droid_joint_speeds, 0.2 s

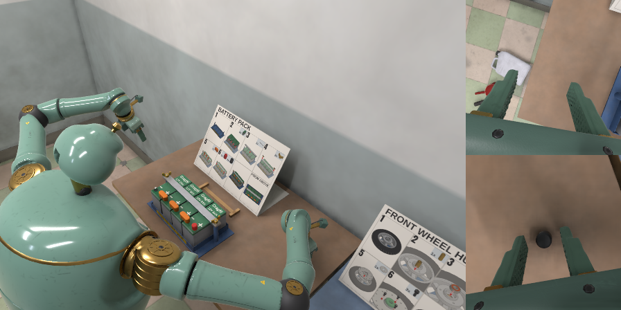R joints 81 71 -80 97 -138 80 34, 552 -460 808, 30 -15 -94, -44 -90 0, 40. L joints 119 60 -95 107 -128 102 5, 563 316 989, 34 5 -94, -17 -98 -12, 60. Torso joints 228. Base. Camera -185 -624 1800, 66 42 -62, 55 -84 2

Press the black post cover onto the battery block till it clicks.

[-0.10, -0.04, -0.01, -0.05, -0.01, -0.13, 0.07, 0.64, 0.00, 0.00, 0.00, 0.00, 0.00, 0.00, 0.00, 0.45, 0.000, 0.000, 0.000, 0.00]
